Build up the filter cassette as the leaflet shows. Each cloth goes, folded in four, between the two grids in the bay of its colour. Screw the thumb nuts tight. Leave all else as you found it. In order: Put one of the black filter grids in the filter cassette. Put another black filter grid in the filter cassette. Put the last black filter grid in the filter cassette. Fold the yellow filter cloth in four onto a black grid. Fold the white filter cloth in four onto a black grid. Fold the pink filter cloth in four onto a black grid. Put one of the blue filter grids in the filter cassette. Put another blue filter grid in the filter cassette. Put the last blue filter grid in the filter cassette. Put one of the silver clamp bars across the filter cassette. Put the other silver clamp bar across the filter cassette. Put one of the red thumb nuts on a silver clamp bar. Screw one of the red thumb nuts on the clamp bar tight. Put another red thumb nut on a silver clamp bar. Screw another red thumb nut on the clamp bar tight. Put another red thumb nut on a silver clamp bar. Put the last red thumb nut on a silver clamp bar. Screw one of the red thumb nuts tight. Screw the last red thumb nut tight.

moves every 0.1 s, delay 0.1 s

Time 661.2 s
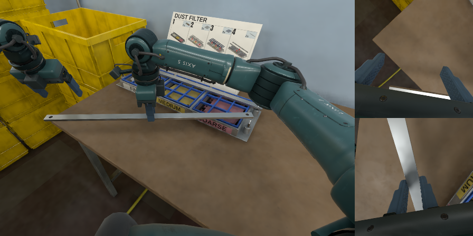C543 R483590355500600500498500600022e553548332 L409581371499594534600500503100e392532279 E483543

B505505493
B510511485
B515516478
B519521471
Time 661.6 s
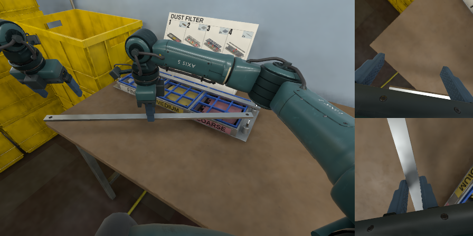C543 R483590355500600500498500600022e553548332 L409580371499594534600500503100e392532279 E483543

B523524465
B527527460
B530530456
B532533452
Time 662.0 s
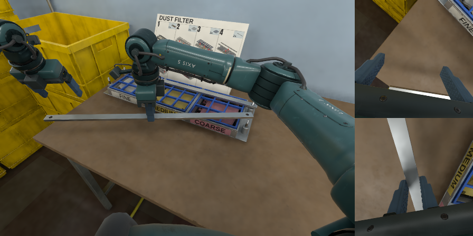C543 R483590355500600500498500600022e553548332 L409580371499594534600500503100e393532277 E483543

B534535449
B535536447
B536536446
B537536445
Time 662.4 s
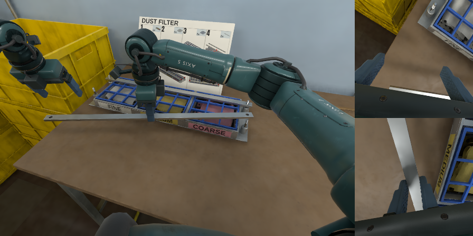C543 R483590355500600500498500600022e553548332 L409581371499594534600500503100e392532279 E483543

B537536446
B536536447
B533534450
B531532453
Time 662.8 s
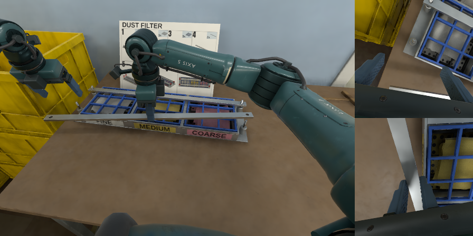C543 R483590355500600500498500600022e553548332 L409581371499594534600500503100e392532279 E483543

B529529457
B526526461
B522523467
B517519473
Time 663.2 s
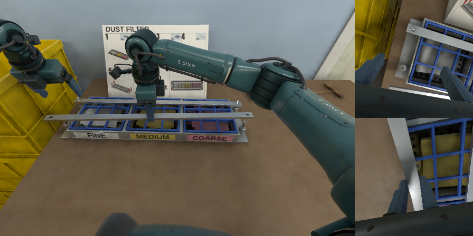C543 R483590355500600500498500600022e553548332 L409581371499594534600500503100e392532279 E483543

B513514479
B509510485
hold
hold
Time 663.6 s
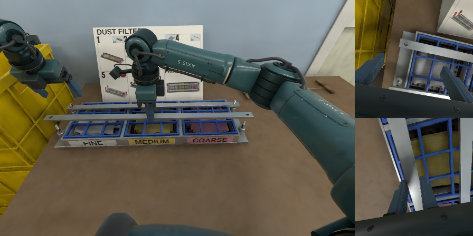C543 R483590355500600500498500600022e553548332 L409581371499594534600500503100e392532279 E483543

hold
hold
hold
R500500500 L500500496
